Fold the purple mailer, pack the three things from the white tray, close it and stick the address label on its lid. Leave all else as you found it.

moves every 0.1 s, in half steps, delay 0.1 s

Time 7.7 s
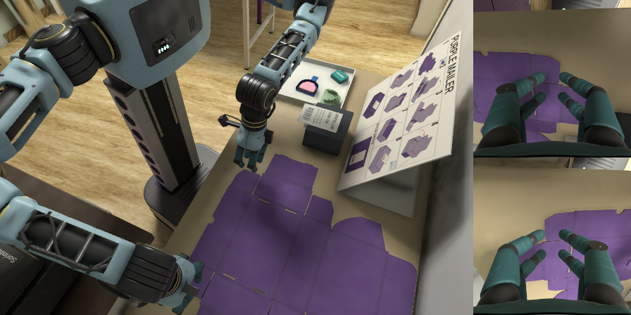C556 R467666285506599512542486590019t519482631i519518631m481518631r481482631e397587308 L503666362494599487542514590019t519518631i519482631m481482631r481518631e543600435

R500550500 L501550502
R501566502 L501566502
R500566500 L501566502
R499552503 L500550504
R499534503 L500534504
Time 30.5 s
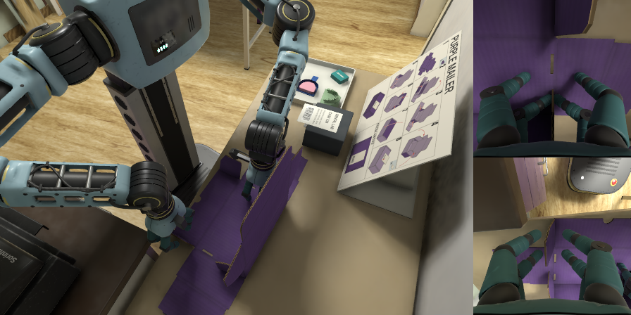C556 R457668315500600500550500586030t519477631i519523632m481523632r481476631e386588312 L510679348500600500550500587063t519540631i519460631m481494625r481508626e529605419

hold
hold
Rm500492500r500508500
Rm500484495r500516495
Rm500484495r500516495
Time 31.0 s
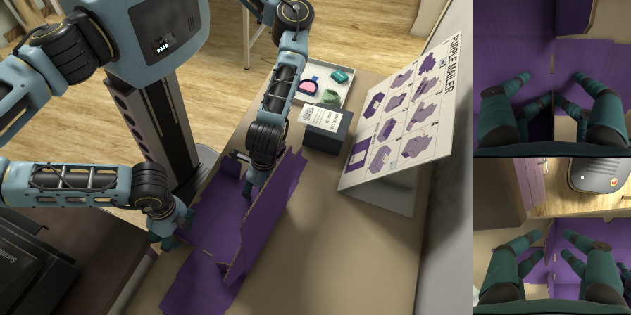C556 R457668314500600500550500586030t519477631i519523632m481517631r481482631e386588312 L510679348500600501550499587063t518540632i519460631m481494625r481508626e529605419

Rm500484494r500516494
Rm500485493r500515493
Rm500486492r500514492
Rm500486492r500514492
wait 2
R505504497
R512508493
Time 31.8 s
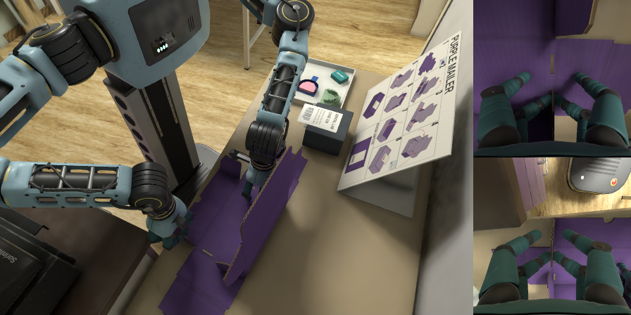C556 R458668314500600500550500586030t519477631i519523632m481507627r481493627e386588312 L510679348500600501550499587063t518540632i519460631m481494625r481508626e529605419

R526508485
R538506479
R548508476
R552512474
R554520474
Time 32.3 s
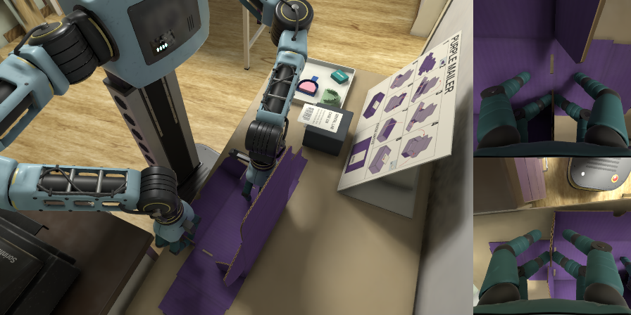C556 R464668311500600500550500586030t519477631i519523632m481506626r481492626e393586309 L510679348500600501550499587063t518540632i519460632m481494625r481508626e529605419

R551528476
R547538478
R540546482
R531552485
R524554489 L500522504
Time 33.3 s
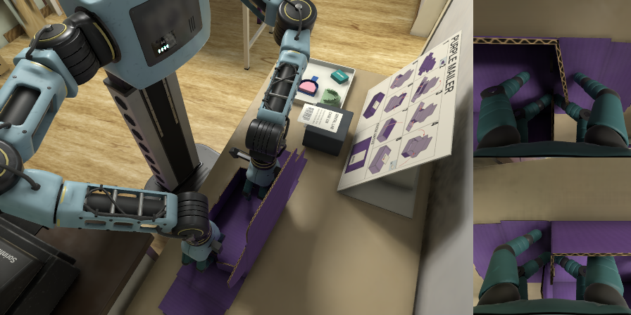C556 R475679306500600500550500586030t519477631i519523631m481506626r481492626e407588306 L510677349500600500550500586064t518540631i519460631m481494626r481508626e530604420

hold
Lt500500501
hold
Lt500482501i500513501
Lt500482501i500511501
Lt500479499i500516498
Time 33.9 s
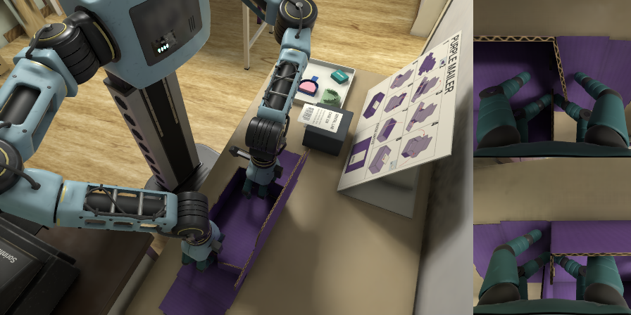C556 R475679306500600500550500587030t518477631i519523631m481506626r481492626e407588306 L510677349500600500550500586051t519532632i519465631m481494626r481508626e531604420

Lt500480497i500516497
Lt500480496i500515497
Lt500481496i500513498
Lt499482494i500512498
Lt499482493i500511498
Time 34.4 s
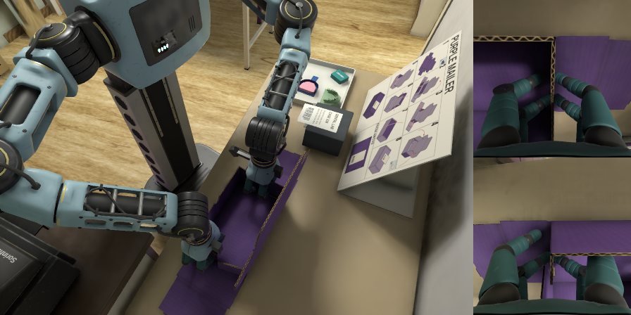C556 R475679306500600500550500587030t518477631i519523631m481506626r481492626e407588306 L510677349500600500550500586001t519503628i519485629m481494626r481508626e531604420

Lt500497498i500512497
Lt501500499i500513496
Lt501501498
Lt501497496i500510496
Lt500494495i500508497
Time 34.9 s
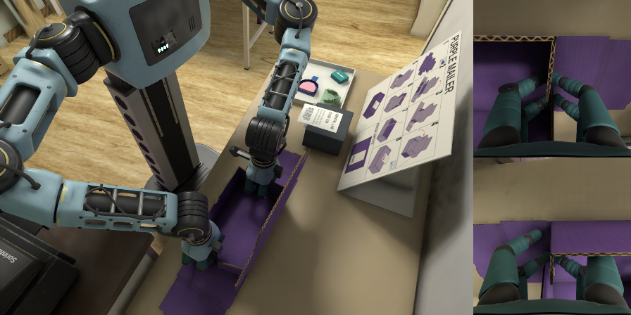C556 R475679306500600500550500587030t518477631i519523631m481506626r481492626e407588306 L510677349500600500550500586000t519504628i519489629m481494626r481508626e531604420

Lt500490494
R497510502
R497502502
R496494505 L496500505
R488492511500498500500 L485500515500496500500
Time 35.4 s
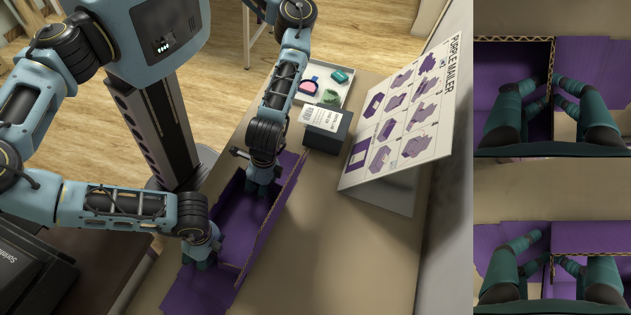C556 R474679306500600500550500587030t518477631i519523631m481506626r481492626e407588306 L510677349500600500551500586000t519503627i519488629m481494626r481508626e531604420

R480494522500494500500 L471500530500494500500e513494511
R476496534500490500500 L462500546500490500500e520494519
R477496545500488500500 L458500560500488500500e525494525
R484498553500488500500 L462502571500486500500e529498532
R495498560500486500500 L472502577501484502500e534500541
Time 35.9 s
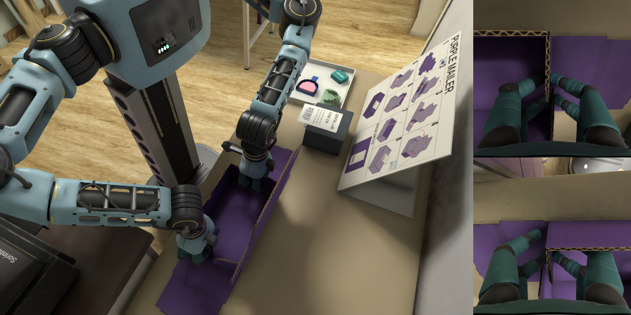C556 R471678311500600500546500589030t519477631i519523632m481506626r481492626e403588307 L504677355500600500546500589000t519502627i519488629m481494626r481508626e535603424

R510498568500484500500 L486502586501484502500e538500548
R525498571500484500500 L499502590501484502500e543496556
R538500573500486500500 L514502591500484500500
R548500574500486500500 L526502588502484499500
R554500568500488500500 L534502582502486499500
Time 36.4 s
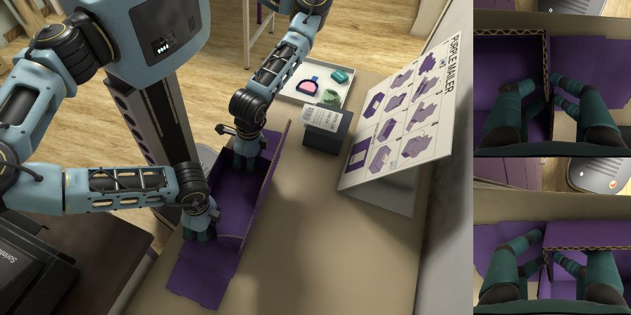C556 R474678324500600500536500593030t519477631i519523632m481506626r481492626e411588306 L502677372500600499536501593000t519502627i519488629m481494626r481508626e544602436

R552498560500488500500 L535502572502488499500
R537502541 L525502550
R520504523
hold
hold
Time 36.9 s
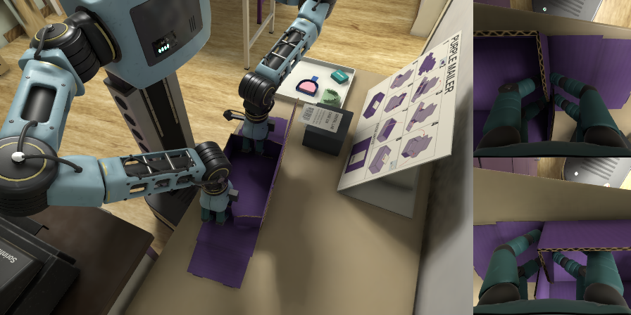C556 R482678333499600500531501595030t519477631i519523632m481506626r481492626e420588306 L507677382500600499531501595000t519502627i519488629m481494626r481508626e548601444

hold
Rm500490495r500511495 L503504505
Rm500497498r500504498 L502508508501498502500
Rt500499500i500501500m500501500r500499500 L502512508
R499496503t500496500i500504500m500503500r500497500 L501516506
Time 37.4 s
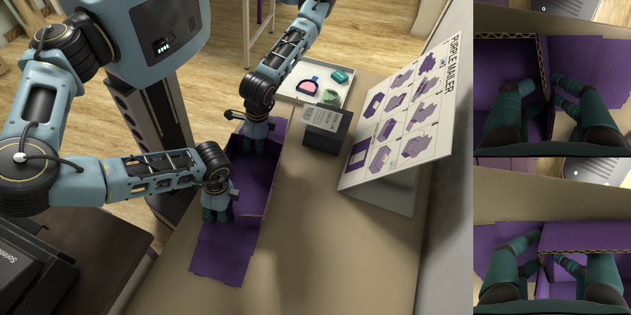C556 R483679333500600500530500595030t519477631i519523632m481507626r481491627e420588306 L508677383500600500530500595000t519502627i519488629m481494626r481508626e548601445

R499472503t500494500i500506500m500505500r500495500 L502516503t499497501
R502440499500504500500t500494500i500507500m500519503r500483503 L501516502502500499500t498496502
R513408490500522500500m500519504r500482504 L501516502t497495502
R523392480503546501500i500502500m500516504e485460502 Lt498493500
R522406465508576502500m500509502e488466502 Lt499491497
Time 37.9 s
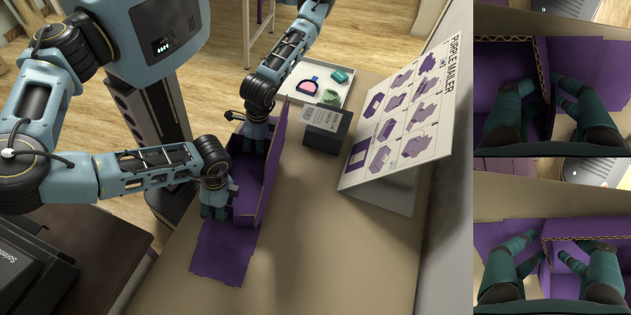C556 R483669332500600500536500593043t519470631i519530632m481523629r481476630e417584306 L507679383500600500530500595000t517502630i519488629m481494626r481508626e548602444

R513432449515604506500 L504508503t500491495
R500464438521620509500 L504506503
R493484433524628510500r500499500 L503504501
R487494432524630510500m500501500r500499500
R487498432525630511500e460506502
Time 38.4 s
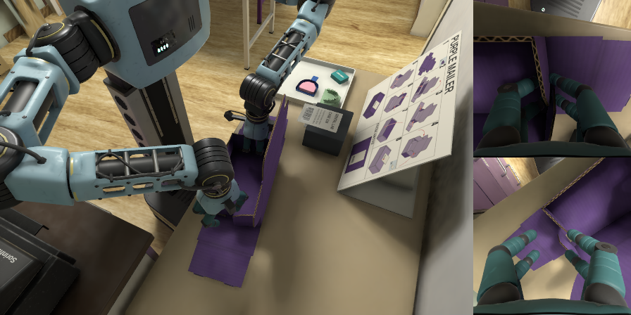C556 R485658321500599512590495544044t519470631i519530632m481529631r481471631e411583306 L507679383500600500530500595000t517501630i519487629m481494626r481508626e548602444

R485500433527630515500i500500499e473506501 L502504503
R486502430527630519500e482508501
R486504430529628527500e491508500
R486506430532624533500e506510499
R488508429536624535500e517512497
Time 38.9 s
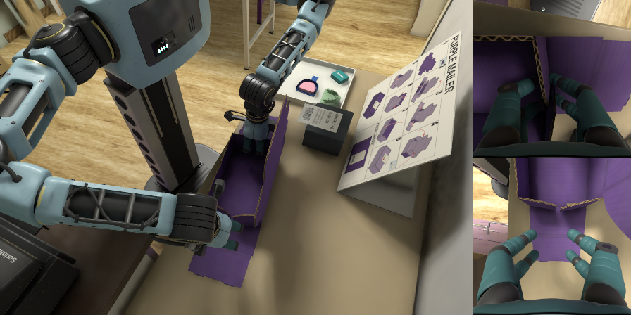C556 R482659307506595529589508456044t519470631i519530631m481530631r481471631e407585306 L508678383500600500530500595000t517501630i519487629m481494626r481508626e548602444

R488510429537622537500e520512498
R485520428538620540500e529516498
R482534423540618544500
R478558419543616549500
R477572417543606549500
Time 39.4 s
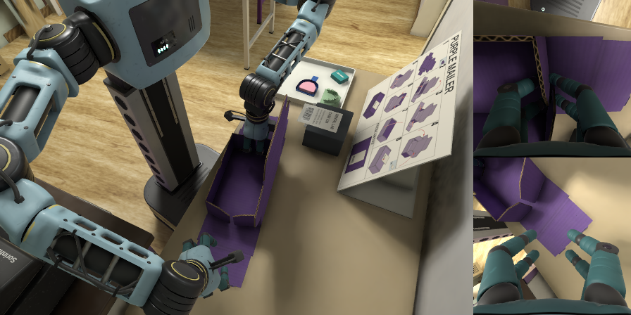C556 R479663293512587548521545413044t519470631i519530631m481530631r481470631e414589306 L508678383500600500530500595000t517501630i519487629m481494626r481508626e548602444

R481560442532576537500
R490534469516542521500
hold
hold
hold
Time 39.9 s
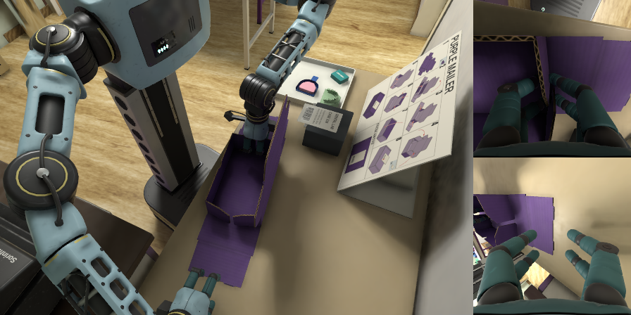C556 R476671283518580557476559423044t519470631i519530631m481530631r481470631e422597307 L508678383500600500530500595000t517501630i519487629m481494626r481508626e548602444

hold
R500500491 L498504492
R499500482 L494504485500498500500
R498500485500498500500 L494504485
R500500491
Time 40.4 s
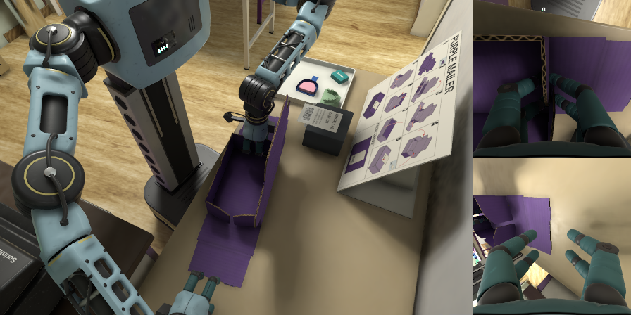C556 R476672281517581556476559423044t519470631i519530631m481530631r481470631e425599308 L507678381500600501530499596000t517501630i519487629m481494626r481508626e547602443

hold
hold
hold
hold
R497498504t500511500i500489500m500490500r500510500 L504506507471500509500t502493497i500511496m500504500r500495500
R495496503t500507498i500490498m500490498r500510498 L506508510440500520500t502484490i500526487m500518491r500481491
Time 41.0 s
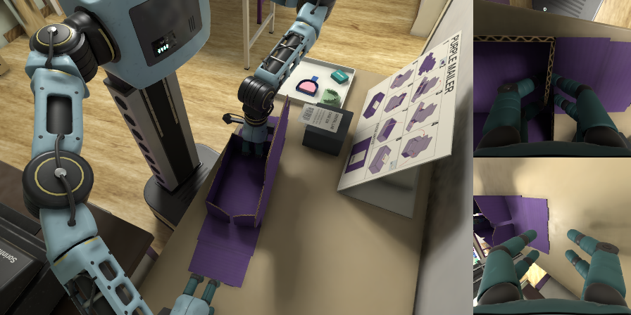C556 R476672280517581557476559423043t519470631i519530631m481529631r481471631e427599308 L507678380500600500529500596000t517501630i519487629m481494626r481508626e547602444

R496496505t500504500i500497500m500497500r500503500 L507508517416500526500t502476482i500536475m500529480r500470479e532526668
R498496505497500499500t500504500i500496500m500496500r500504500 L506508519406500529500m500530478e513534685
Rt500503501 L504508519406500529500t501478484i500536475m500531477r500472480
R501500506502500499500t500504500i500497501m500497501 L503508517413500528500t501479485i500537474m500532476r500474482
R509498532514500497500t500507498i500490497m500490497r500510497 L500506516436502520500t500480486i500538474
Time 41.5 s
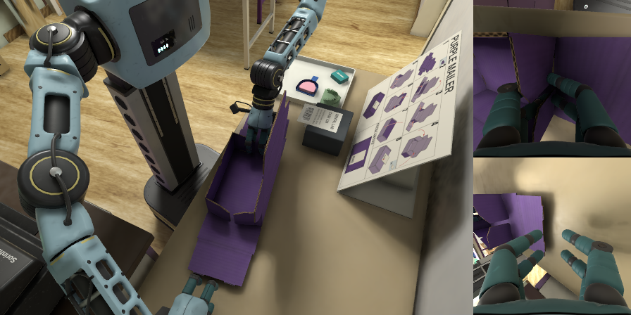C556 R476671281517581556477559422025t519480631i519521631m481521631r481479631e425599308 L508679381484583447524555580000t518499628i519486630m481492628r481505626e550609477

R519498563527500492500t500516493i500476490m500476490r500524490e492520502 L498504513463502511500
R523500583537500489500t500504499i500494499m500494499r500505499e487532505
R522502584537500489500t500494502i500507503m500507503r500493503e485540506 L497502502497500502500
R517490568527502492500t500490504 L497500499518500495500i500538473m500533474
R513472552 L497498495542500488500
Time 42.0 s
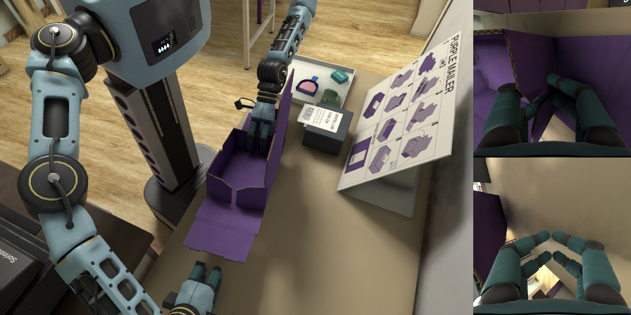C556 R480672293521568570480573435012t519485630i519513629m481513629r481487629e422603308 L508679382479570432521572567000t518499628i519486630m481492628r481505626e548611484

R512452546 L496498489575500479500
R515438551502500499500 L494498485602500469500
R519432567 L494500485618500464500
R525432582 L491500484621502462500
R528442592 L490502487608502468500t501477484i500535477m500529480r500472480e425478290
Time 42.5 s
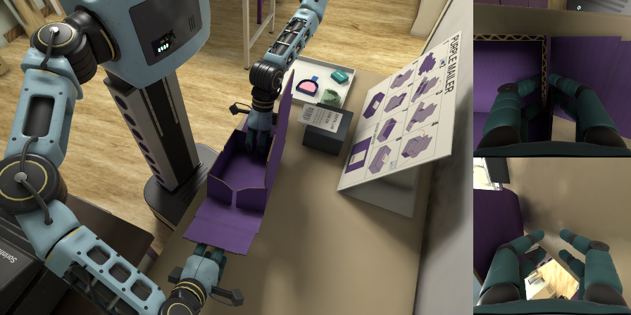C556 R483661304523565573481576438021t519481631i519519631m481519631r481481631e412598307 L508679381494598480528521594000t518501629i519489628m481495626r481507627e549602449

R528456596 L490504490587502472500e416492332
R523470579 L492506493570500477500t501474482i500531480m500526482r500468477
R517482559 L492512498556500481500
Rr500498501 L493508499539500488500
Rr500497501
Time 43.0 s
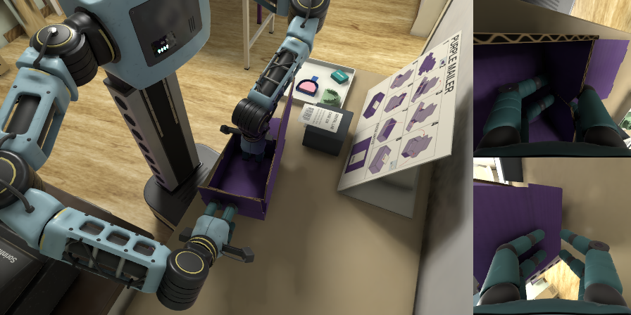C556 R488654319522565573481576438021t519481631i519519631m481519631r481483631e407595307 L507679380510594533528465590000t518504630i519492626m481497625r481510629e535602424

hold
hold
R500498504
Rr500497500 L498506505
Rr500496501
hold
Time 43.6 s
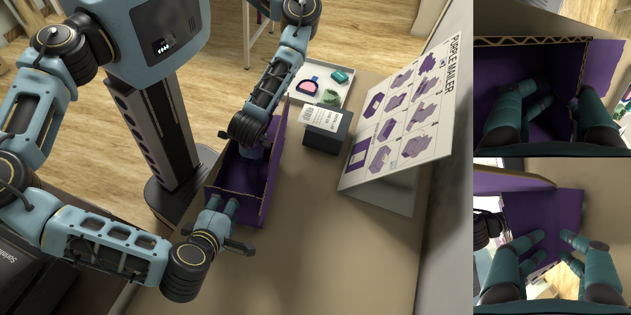C556 R488654320523564573481576438022t519481631i519519631m481519631r481482631e407595307 L507679380512591539527459587000t519504630i519492626m481497625r481509629e534602422

R498498505
hold
R498498505
Rr500498500
hold
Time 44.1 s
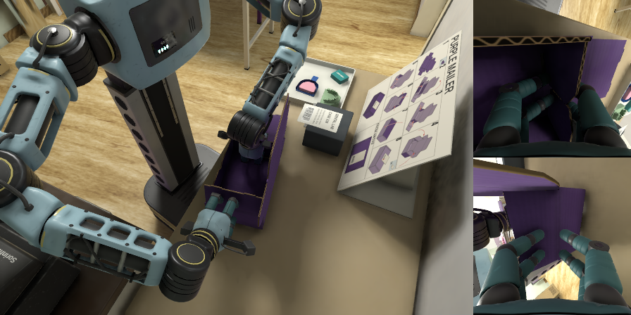C556 R488654321523564573481576438022t519481631i519519631m481519631r481480631e407595307 L507679380512591539527459587000t519504630i519492626m481497625r481509629e534602422

hold
R508512502500498500500
R515524503499494498500 L498506505501498502500
R518530508498494492500
R515530515496498484500r500499500
R510528522493500479500
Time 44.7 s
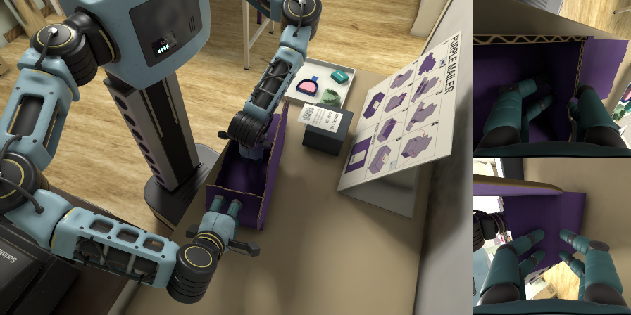C556 R490658321523564573485577438022t519481631i519519631m481519631r481480631e410597307 L507679380511591540527459587000t519504630i519492627m481497625r481509629e534602422

R507524526486502476500 L498506505498500501500
R508520527475504475500 L500506504492500502500
R511516524460506474500r500501501 L498504505487500505500
R513510520443512477500e450476505 L499504507481500506500
R515506515430518477500r500503501e447470507 L499504507474500507500i500531479r500469478
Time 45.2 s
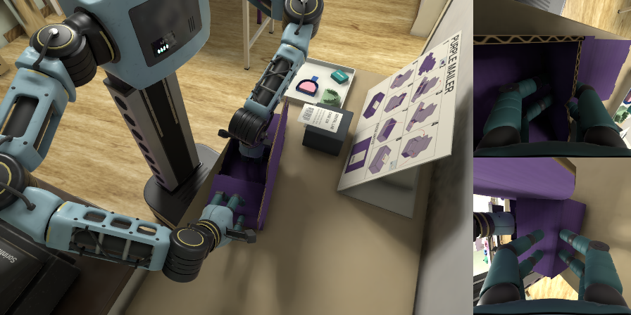C556 R492662325536572559495565424022t519481631i519519631m481519631r481477632e402596307 L507679380509593534527464589000t519504630i519492627m481497625r481509629e536602425

R517504511425524476500r500504500e449470508 L499504507470500508500
R518508508425526473500r500506500 L499502507466500510500
R520516507428530474500r500507499 L499502507467500511500
R522522506432532472500r500508499 L498502505467500511500t500474483i500532477m500527481
R522528506438532470500r500509498 L500506504469500510500
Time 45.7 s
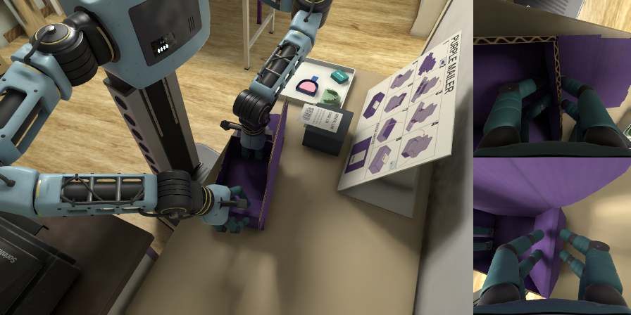C556 R495666325553584510485521403022t519481631i519519631m481519631r481478632e395593309 L507679381504599514529486595000t519503630i519491628m481496626r481508628e543601435

R522528506446530468500 L500508504471500509500
R521528500462524469500r500508498 L500508504479500507500t500475483i500534475m500527479r500470479
R517530493476514470500
R511524491
Lm500528479r500471481
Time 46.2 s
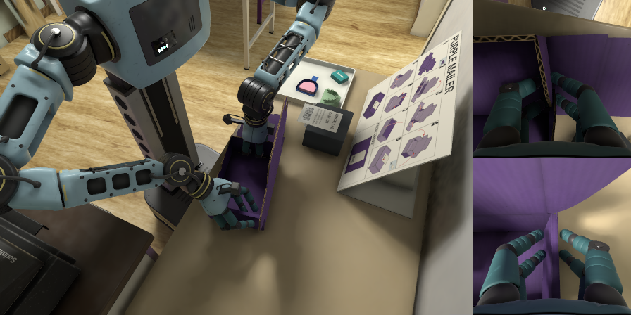C556 R499671324568571482473501404022t519481631i519519631m481519631r481483631e398600309 L507679381500600501529499596000t519503630i519490628m481496626r481508628e546601441

R501506497497502495500
Rr500503499
hold
hold
Rr500502500 Lt500476484i500535473
Rt500504500i500495500m500495500r500500501
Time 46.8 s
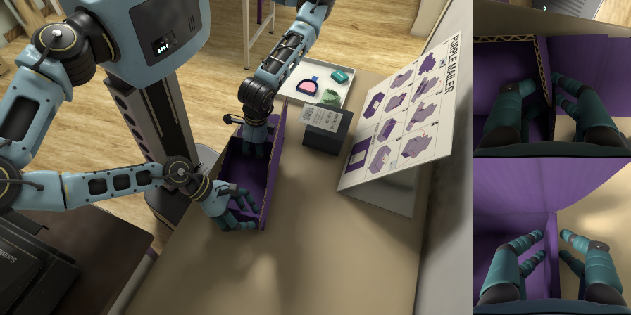C556 R500672324570569481473501404022t519481631i519519631m481519631r481482631e397601309 L507679381500600501529499596000t519503630i519490628m481496626r481508628e547601441

R501502497499498498500
Rt500505500i500495500m500495500r500499500
Rt500505500i500495500m500495500r500501499
R500500500499498498500t500505500i500495500m500495500e493508504 Lm500528478r500472482
Rt500499500i500495500m500495500
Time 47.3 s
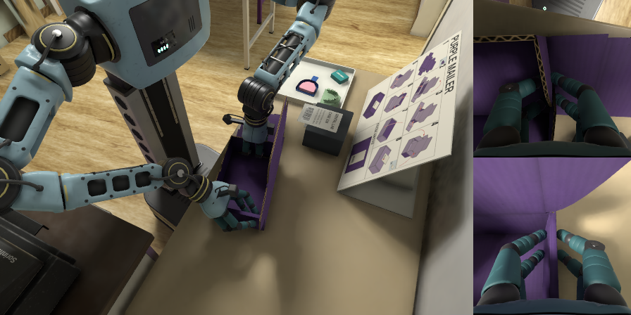C556 R500672324570568481474500403011t519486631i519513631m481513631r481480631e397601309 L507679381500600501529499596000t519503630i519490628m481496626r481508628e547601441

Rt500506497i500492496m500492496r500510497
Rt500517492i500476487m500476487r500526489
Rt500527485i500465475m500465475r500539477
Rt500528484i500463472m500463472r500541474
Rt500525485i500466474m500465474r500530480 Lt500476485i500535472r500472483
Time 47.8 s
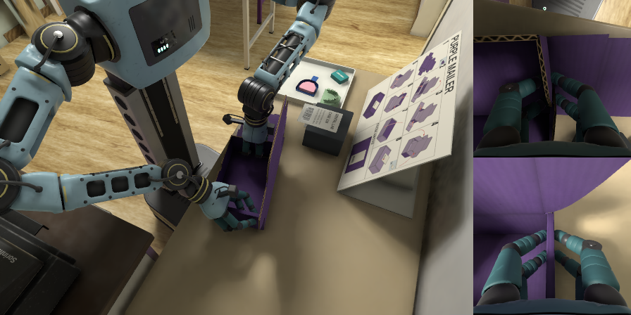C556 R500672323571568481475500403002t519490629i519508629m481508629r481489628e396602310 L507679381500600501529499596000t519503630i519490628m481496626r481508628e547601441

R499500503
hold
Rr500530481
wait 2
R499502503t500519490i500472481m500471481r500523487 Li500536471m500529477
R499506503499500498500t500514494i500479488m500479488r500515493
R497512504499500494500t500510496i500484492m500484492r500509497
R497518504497500490500t500508497i500488494m500487494r500506498
R497524504497500490500t500507498i500490496m500490496r500503499 Li500536470r500473484
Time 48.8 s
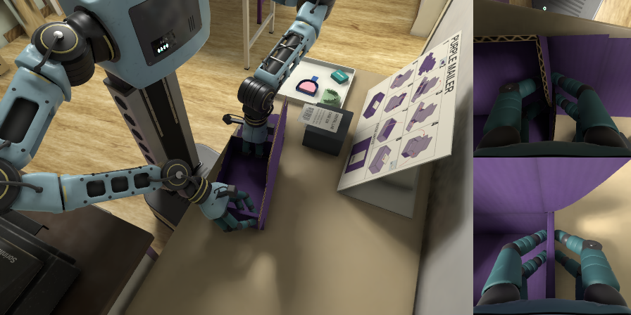C556 R500672323573566481475500403004t519489630i519509630m481509630r481488629e396602310 L507679381500600501529499596000t519503630i519491628m481496626r481508628e546601441

R497528504497500490500t500506498i500492496m500492496r500505498e493526508
R497528504t499505498i500493497m500494497r500504498e493528508
R497528504502502495500t499504499i500494498m500495498r500503499
Ri500494498r500502499
Rt500503499i500495498m500495498
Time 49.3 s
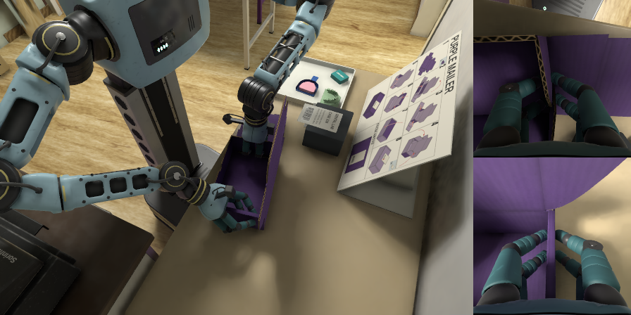C556 R499673324574565481476499403005t519489630i519510630m481510630r481488629e395604311 L507679381500600500529499596000t519503630i519491628m481496626r481508628e546601441

Rr500501500
Rt500502499i500495498m500496499
R497526504501506490500r500501500
Lt500477486i500536469m500529476r500474485
hold
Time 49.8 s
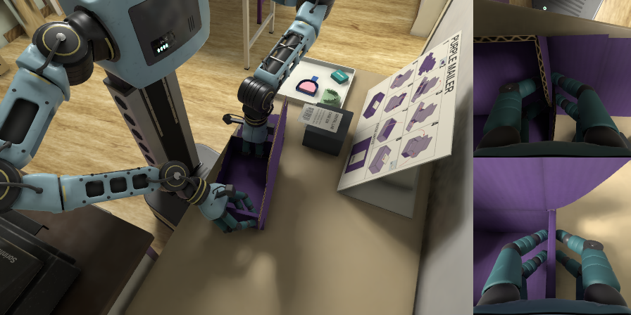C556 R499673324574564481477497403006t519489630i519511630m481510630r481487629e395604311 L507679381500600500529499596000t519503630i519491628m481496626r481508628e547601441

R497526504
hold
R497528504
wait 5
Li500536468r500474486
hold
hold
R497532504507508487500e492528511
R497534504e489532513
R496534505507508487500
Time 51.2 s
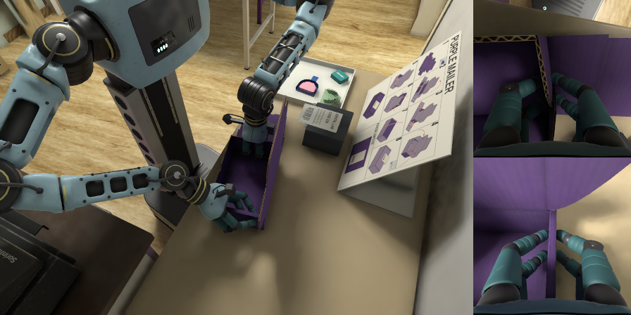C556 R500673324575564480478496403006t519489630i519511630m481509630r481487629e394605311 L507679381501600501529499596000t519503630i519491628m481496626r481508628e546601441

Lt500477486i500536467m500530475
hold
hold
hold
R495530503510508494500t500501500i500496499m500498499r500501500
R497524504511508499500i500499500m500499500
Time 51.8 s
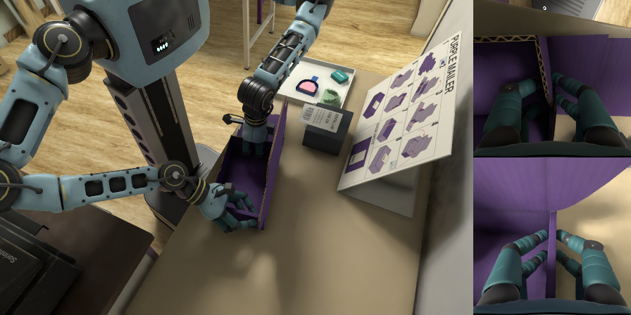C556 R500673323575563480478495403006t519489630i519511630m481509630r481486630e394605311 L507679381501600501529499596000t519503630i519491627m481496626r481508628e546601441

Rt500499500i500501500m500501500r500499500
R499520503t500497500i500503500m500503500r500497500
R501508502507508496500t500495500i500505500m500505500r500495500 Lr500475486
R503498501504506500500t500492500i500508500m500510500r500493500e497508502
R503492501503506501500t500494501r500496501
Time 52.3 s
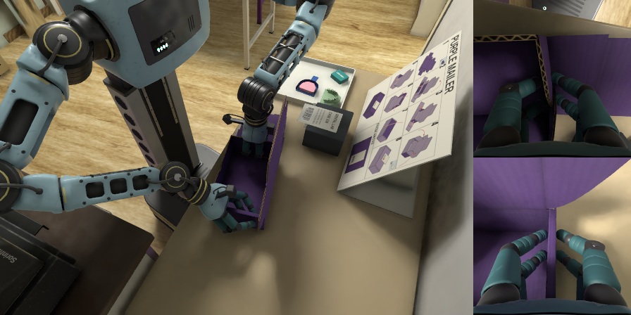C556 R499674324571568482476500403014t519485630i519515631m481513630r481483630e394605311 L507679381500600501529499596000t519503630i519491627m481496626r481509629e546601441

R504486500497502499500t500496501m500506501
R504486503497502499500t500498501r500499501
hold
R501494502
hold
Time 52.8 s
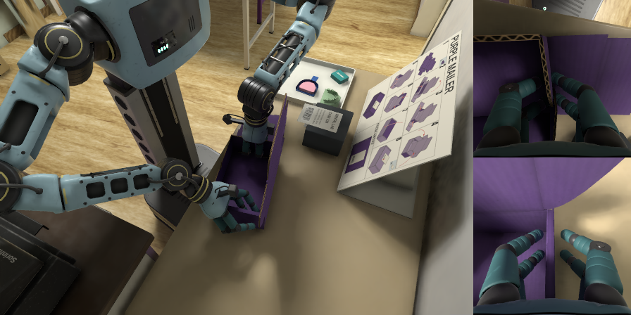C556 R500672324570569481475500403025t519479631i519521631m481521631r481479631e394605311 L507679381500600501529499596000t519503630i519491627m481496626r481509629e547601441

hold
hold
Lt500478487i500536466m500530474r500475487
hold
R500500500
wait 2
R505500504t500505500i500496500m500495500r500505500
R508500510500498500500
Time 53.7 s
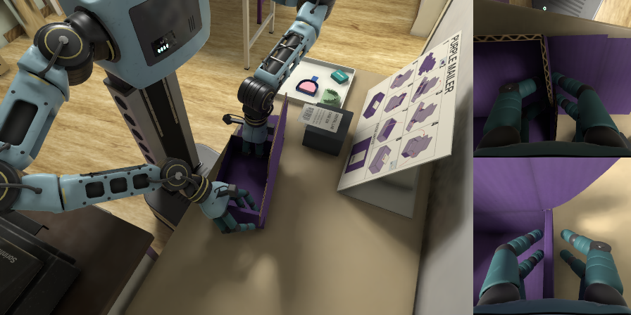C556 R500672324571568481474500403024t519480631i519520631m481520631r481480631e394605311 L507679381500600501529499596000t519503630i519491627m481496626r481509629e547601441

R508502510t500506500i500496500m500495500r500505500
Rt500506500i500496500m500495500r500505500
Rt500505500i500496500m500495500r500505500
Rt500506500i500496500m500495500r500505500
Rt500506500i500496500m500499500r500505500
